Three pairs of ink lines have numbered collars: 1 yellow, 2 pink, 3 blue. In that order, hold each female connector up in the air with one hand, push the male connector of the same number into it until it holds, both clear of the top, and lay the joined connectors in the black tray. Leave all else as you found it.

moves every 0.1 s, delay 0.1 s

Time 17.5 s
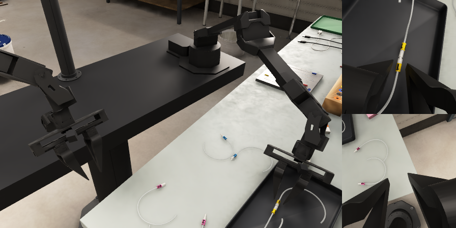C539 R464606336538582457430495429028 L563639342468582453424507564019

L501476493
L501465494496499499500
L499451495
L489431494494496499500
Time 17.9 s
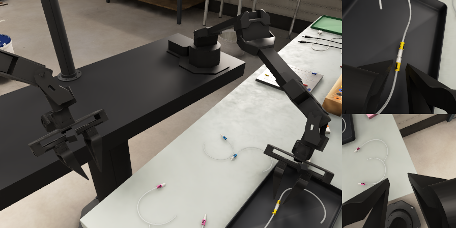C539 R464606336538582457430495429028 L563638343468583454423506564019

L475417492493494498516
L452424491493492499500
L431440491494492499500
L418457491495492500500
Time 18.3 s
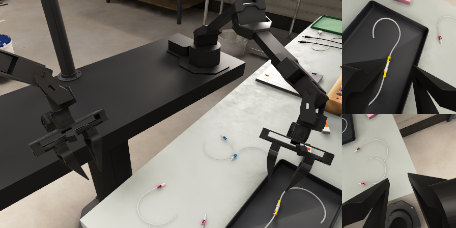C539 R464606336538582457430495429028 L553622341473582449417507556035

L415470491495493500500
L424486490495492500500
L437500487494492500500
L458503483492492500500
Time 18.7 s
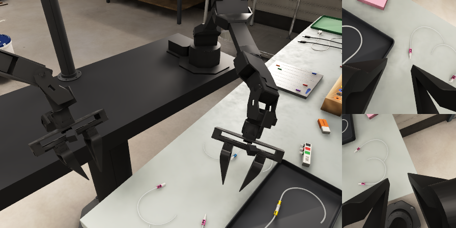C539 R464606336538582457430495429028 L527622339477581446412506548035

L476503482492493500500
L491504486
L500498490496497499500
hold
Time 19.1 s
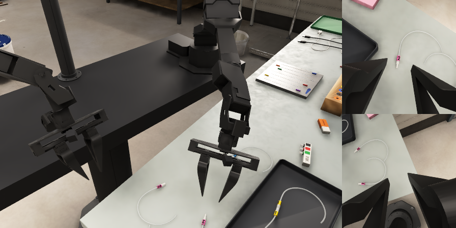C539 R464606336538582457430495429028 L521626336480579442410508542035

hold
L495501487498499500489
L491514481499499500500
R505487500 L488520480501500499500
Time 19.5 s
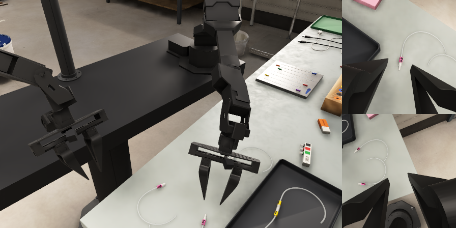C539 R464606336538582457430495429028 L521627334481579441409509541025

L489516483
L492506486
L496499489
L498498493498499500500
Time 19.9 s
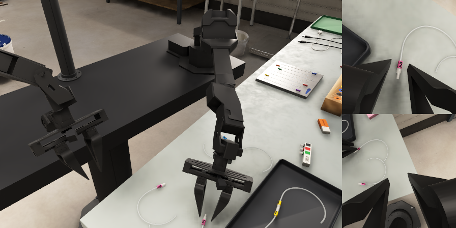C539 R464606336538582457430495429028 L518637330482581444410509542024

L499499497499499500494
L498499499500499500500
L498497498
L498489496498500500500
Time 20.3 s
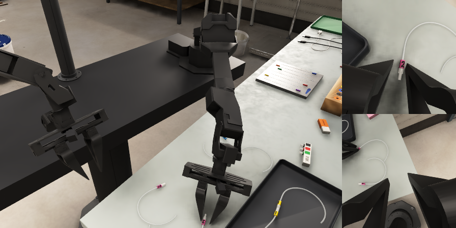C539 R464606336538582457430495429028 L518639331482582445409508541018

L498480494496500500481
L498479494
hold
hold
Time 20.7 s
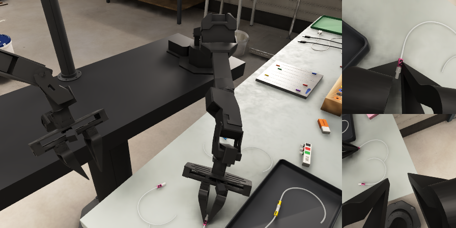C539 R464605336538582457430495429028 L518639331483582445409508541006

hold
hold
hold
hold
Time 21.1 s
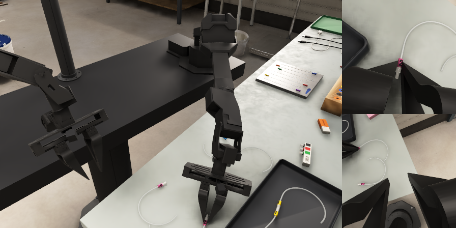C539 R464605336538582457430495429028 L518639331483582445409509541006

hold
hold
hold
hold
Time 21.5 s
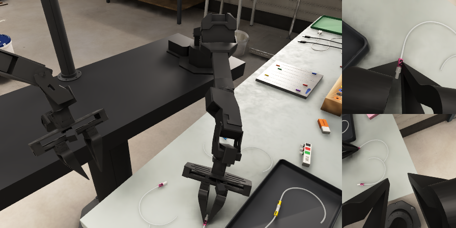C539 R464605336538582457430495429028 L518639331483582445409509541006

hold
hold
L499464495494500501500
L501447497492499503500
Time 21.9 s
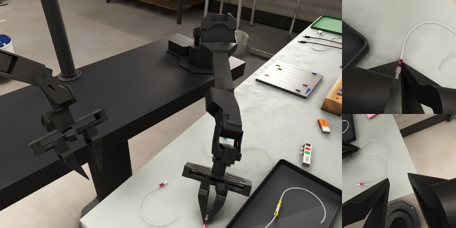C539 R464605336538582457430495429028 L518639331483582445409509541006

L502422499485494510500
L504400500478489517500
L510396510473481521500
L517405524474475520500
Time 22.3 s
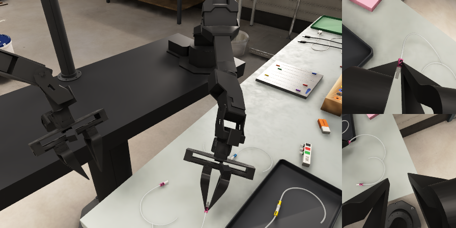C539 R464605336538582457430495429028 L518621333478570432405501532006

R505488500500500496500 L524427544477468518500
L528448559480464515500
L531467570482460513500
L531478576484459511500
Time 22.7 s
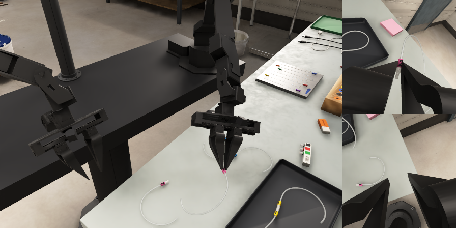C539 R464605336539581457430495429028 L525608346492554416401489502006

L537486579489457508500
L538489579493457507500
L538490578498456507500
L536492579503455508500
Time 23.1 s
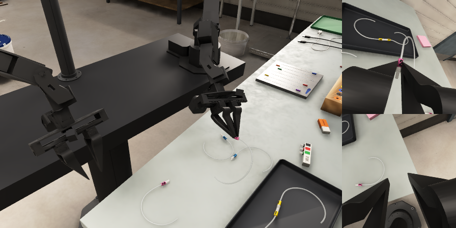C539 R464605336539581457430495429028 L538608373532547418414479454006

L534496581508454509500
L532502581512454511500
L529519576517453513500
L525536568521453515500
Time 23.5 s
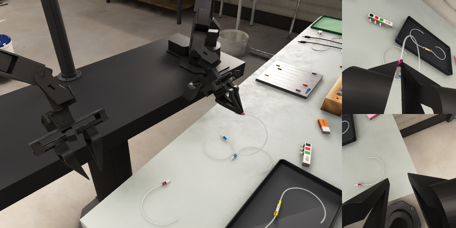C539 R464605336539581457430495429028 L547609395559558444443480420006

L517548551522455516500
L510553532521458517500
L504548517517465515500
L500539507512474512500
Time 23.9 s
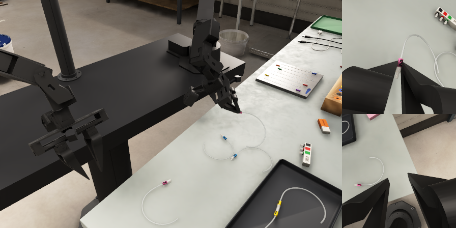C539 R464605336539581457430495429028 L553625412564577492490498401006

L498527500506484508500
L498518497502491505500
L499512500501496502500
L500507503501498501500
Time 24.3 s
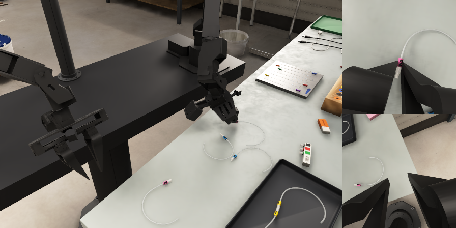C539 R464605336539581457430495429028 L553636414557582511508508401006

L500501500499499500500
L500496497498500500512
L500495496
L500495496498500501500
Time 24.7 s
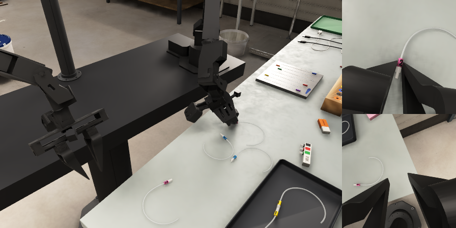C539 R464605336539581457430495429028 L553636414557582511509508401017

hold
hold
hold
hold
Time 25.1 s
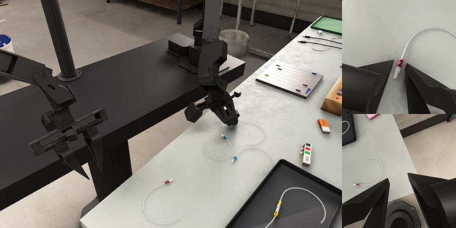C539 R464605336539581457430495429028 L553636414556582512509508401018

hold
R508497503496495494508 L499489497498500500500
R514504507492489491500 L499484498
R522512513488480489500 L499481498498501499500
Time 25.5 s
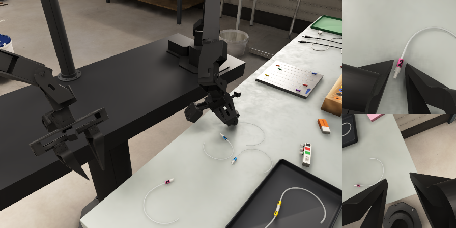C539 R465605336542579456431496428036 L553636414556582512509508401018

R528516517485472489500 L499478497497503499518
R532517519486465490500 L499479495496505500500
R533517519489460493500 L499480495496508500500
R534517520493457497500 L500481494495511500500
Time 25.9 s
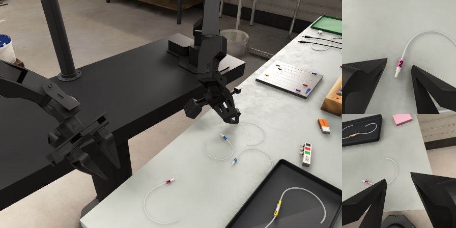C539 R474610341563567461453492412036 L553633415557581510506508401036

R534517519496455501500 L500481494495515500500
R531519519498454506500 L501481494495520499500
R529519520500452509500 L502481494495526499500
R526519518500454511500 L503481494495533498500
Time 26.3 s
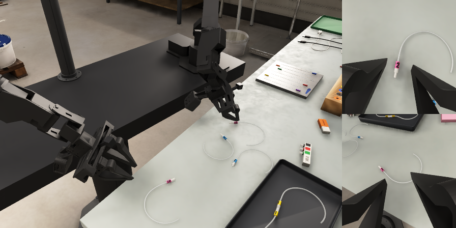C539 R483618347573568493500489401036 L553629414558581499490506401036

R522519514500458512500 L505482494495539498500
R517516509499466512500 L506483493496545497500
R512511505498475510500 L507484494496548496500
R508504502498485507500 L507485495497550496500
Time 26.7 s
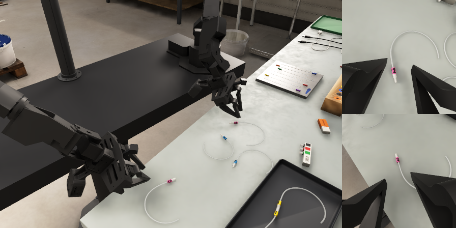C539 R489625352558578523544493411036 L555626413554580472449505414036

R506499500498492503500 L506486496497551496500
L506487497498551495500
L506488498499551495500
L506488497499551494500
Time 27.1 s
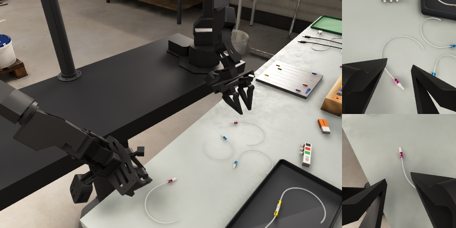C539 R489628352551582527553495416036 L557623412531577445408509462036

L506488496499551494500
L506493498499550496500
L505499500501550496500
L506499499501551495500
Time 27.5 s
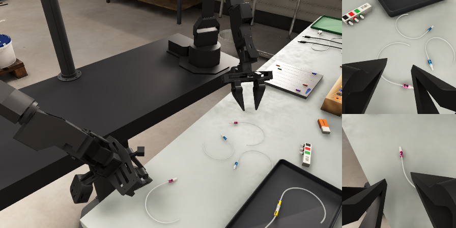C539 R489628352551582527553495416036 L560623412500577436403515517036

L506500500502551496500
L507498501501552496500
L507497501502553496500
L508497502502552497500
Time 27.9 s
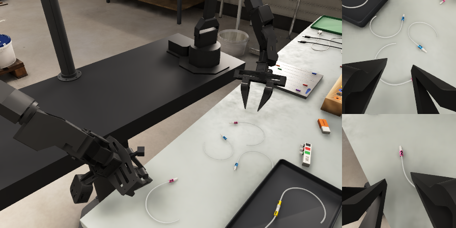C539 R489628352551582527553495416036 L561624413470579447428517568036

L508496502502552497500
L509497503502550497500
L509497502502548496500
L508497501502540497500
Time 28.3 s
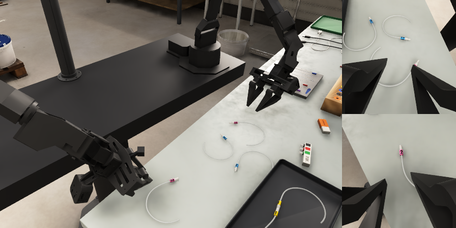C539 R489628352551582527553495416036 L563624415449582474477516596036

L506496500502531498500
L504496499501519499500
hold
hold
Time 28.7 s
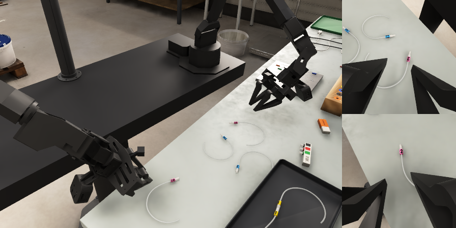C539 R490628352551582527553495416036 L564624416445583490503514599036

hold
L502495496499501499500
hold
hold
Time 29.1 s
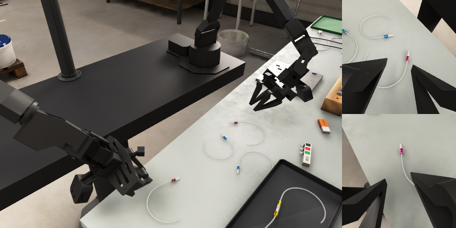C539 R490628352551582527553495416036 L564624416445583491504513599036

hold
hold
hold
hold
